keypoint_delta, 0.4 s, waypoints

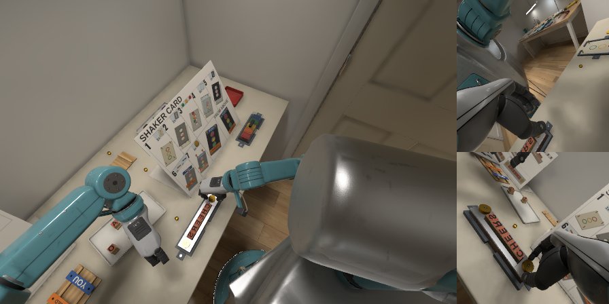R -27 684 252, 0 100 0, -97 0 24, 15, tips 13 26 124, 18 68 126, 7 44 70. L -167 585 78, 0 100 -6, -69 4 72, 34, tips 15 -22 124, 24 -71 125, 6 -71 125. Base. Camera 1528, 4 84 54, 100 -4 0

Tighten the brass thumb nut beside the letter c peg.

R500500500486500504514500497t489511500i511489499m500500500 L500500500497500503503500497t500500500i500500500m500499500 B500500500
